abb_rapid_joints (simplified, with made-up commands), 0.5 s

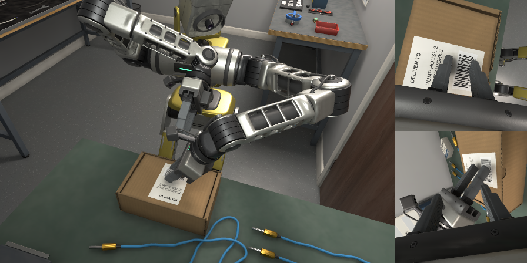R joints 135 -1 -99 113 -106 89 26, 403 63 1041, 85 -3 -52, -52 1 -86, 60. L joints 114 38 -107 93 -47 61 -47, 469 59 955, -2 -57 -82, -100 3 0, 28. Torso joints 289. Base. Camera 874 210 1495, -72 -16 -68, -26 96 4
T_ROB_R: MoveAbsJ [134.7,-0.6,-99.3,113.1,-105.9,88.6,25.9], v10, fine, tool0;
T_ROB_R: g_MoveTo 59.8;
T_ROB_L: MoveAbsJ [113.5,38.2,-107.3,92.7,-46.9,61.4,-47.3], v10, fine, tool0;
T_ROB_L: g_MoveTo 28.2;
Set_torso [289.0];
Set_base [0.0,0.0,0.0];

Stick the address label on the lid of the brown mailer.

T_ROB_R: MoveAbsJ [134.8,-0.6,-99.3,113.1,-105.8,88.6,25.8], v10, fine, tool0;
T_ROB_L: MoveAbsJ [120.2,42.3,-105.5,87.9,-41.9,72.8,-50.4], v200, fine, tool0;
T_ROB_L: g_MoveTo 58.8;
